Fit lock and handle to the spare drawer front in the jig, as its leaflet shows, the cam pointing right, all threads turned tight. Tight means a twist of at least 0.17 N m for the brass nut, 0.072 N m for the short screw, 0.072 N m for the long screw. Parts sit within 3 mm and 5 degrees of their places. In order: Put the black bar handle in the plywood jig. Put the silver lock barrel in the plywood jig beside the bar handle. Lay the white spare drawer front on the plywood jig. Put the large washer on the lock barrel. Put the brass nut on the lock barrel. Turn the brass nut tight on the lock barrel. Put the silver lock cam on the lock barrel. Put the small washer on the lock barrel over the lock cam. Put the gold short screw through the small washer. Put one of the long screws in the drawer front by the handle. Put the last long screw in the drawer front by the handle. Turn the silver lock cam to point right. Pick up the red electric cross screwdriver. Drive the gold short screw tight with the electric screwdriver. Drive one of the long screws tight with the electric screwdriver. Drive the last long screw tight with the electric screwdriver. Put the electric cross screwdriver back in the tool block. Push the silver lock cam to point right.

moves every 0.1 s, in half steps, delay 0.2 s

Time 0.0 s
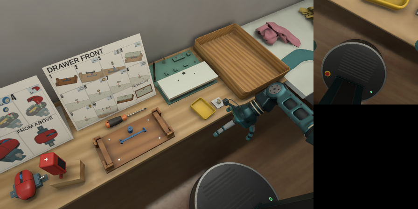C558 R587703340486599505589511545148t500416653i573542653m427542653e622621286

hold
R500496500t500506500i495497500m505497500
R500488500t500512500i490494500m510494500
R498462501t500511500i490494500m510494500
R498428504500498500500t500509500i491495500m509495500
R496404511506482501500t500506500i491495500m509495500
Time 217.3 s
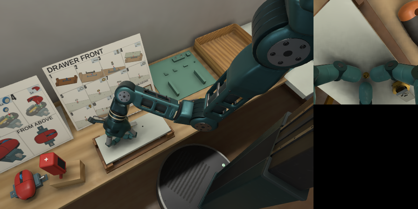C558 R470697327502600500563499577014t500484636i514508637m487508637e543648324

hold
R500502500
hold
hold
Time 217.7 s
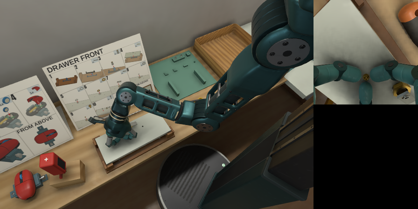C558 R470698327500600500563500577014t500484636i514508637m487508637e545648324

Rt500503500i497499500m503498500
Rt500505500i496497500m505497500
hold
Rt500504500i495497500m505497500
Rt500504500i495497500m505497500
Rt500500499i499499499m501499499
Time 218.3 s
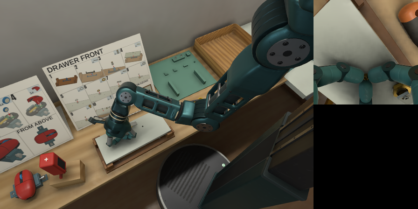C558 R470698327500600500563500577008t500488636i511506637m490506637e545648324

Rt500502498i496498496m504498496
Rt500502497i496497495m505497495
hold
Rt500503498m505497496
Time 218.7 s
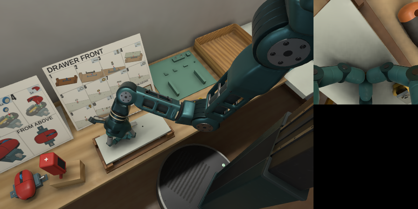C558 R470698327500600500563500577003t500489636i509505637m492505637e545648324

Ri495497496m506497495
Rt500504498i494496496m506496495
hold
hold
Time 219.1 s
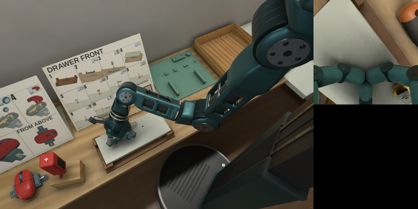C558 R470698327500600500563500577003t500489636i509505636m492505637e545648324

R500498500
R500494500
R500490500
R500486500
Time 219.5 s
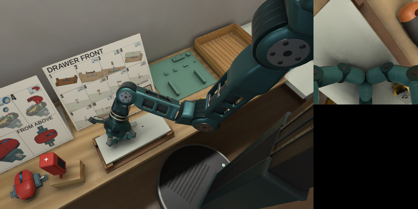C558 R470698327500600500563500577003t500489636i509505636m492505637e545648324

R500484500
R500484500
hold
hold
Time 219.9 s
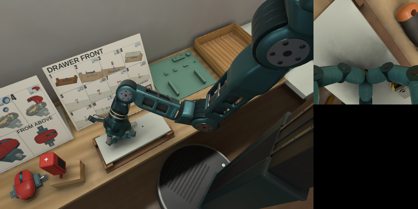C558 R470695327500600500563500577003t500489636i509505636m492505637e544648324

hold
R500494500
R500488500
R500480500
R503474505
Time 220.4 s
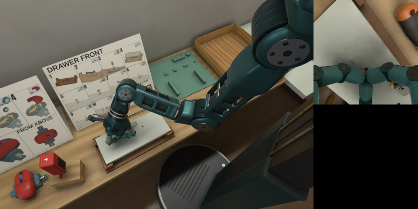C558 R470694327500600500563500577003t500489636i509505636m492505637e544648324

R518474531
R534480555
R537496559
R528510547
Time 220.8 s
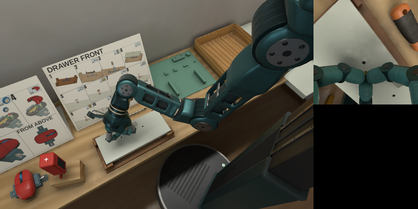C558 R471689329500600500563500577003t500489636i509505636m492505637e544648325

R514512523
hold
R500500500
hold
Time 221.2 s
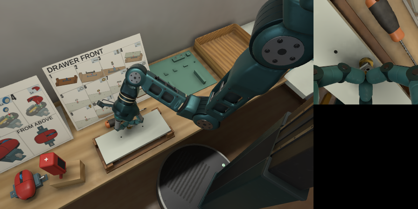C558 R478689339500600499563500577003t500489636i509505636m492505637e547648326

hold
R501504504
R503510503
R502510501
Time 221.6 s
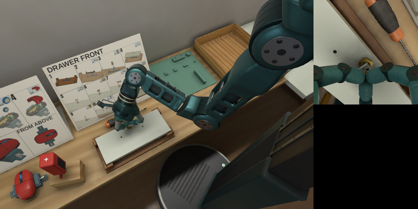C558 R478690339500600500563500577003t500489636i509505636m492505637e547648326

R500508500500500502500
R500508500
R500508500
R500504500
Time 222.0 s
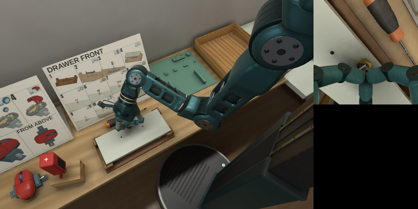C558 R478691339500600500563500577003t500489636i509505636m492505637e548648326

R500502498
hold
R500500498t500505497i494496495m506495495
R500500498
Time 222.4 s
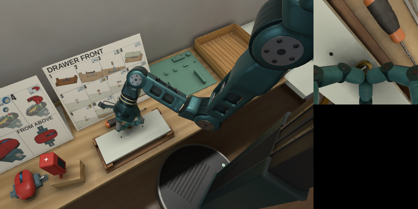C558 R478692339499600500563500577003t500489636i509505636m492505637e548648326

Ri494496495m506495495
Ri494496495m506495495
Ri494496495m506495495
Ri494496495m506495495
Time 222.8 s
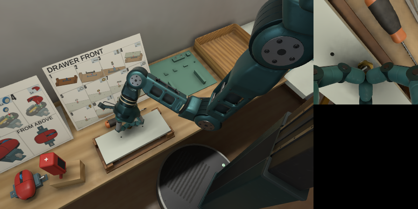C558 R478693339499600500563500577003t500489636i509505636m492505637e548648325

Rt500505496i494496495m506495495
Ri494496495m506495495
R500502500i494495495m506495495
R500504500i494495495m506495494
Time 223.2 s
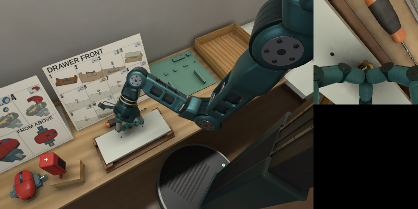C558 R478693339499600500563500577003t500489636i509505636m492505637e548648325

R500504500i494495495m506495494
R500504500i494495495m506495495
Ri494495495m506495495
Ri494495495m506495495
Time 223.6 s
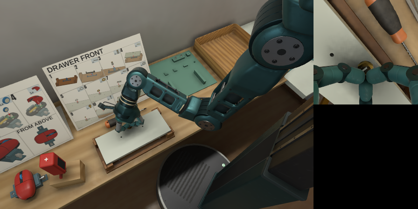C558 R478693339499600500563500577003t500489636i509505636m492505637e548648325

Ri494495495m506495494
Ri495495495m506495494
Ri495495495m506495495
Ri495495495m506495495
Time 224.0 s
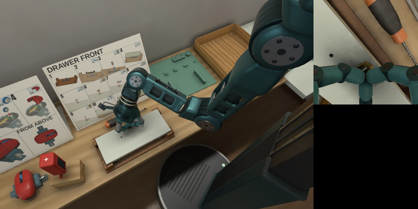C558 R478694339499600500563500577003t500490636i509505636m492505637e548648325

R500498500i495495495m506495495
Ri495495495m506495494
Ri495495495m506495494
Ri495495495m506495494
Ri495495495m506495495
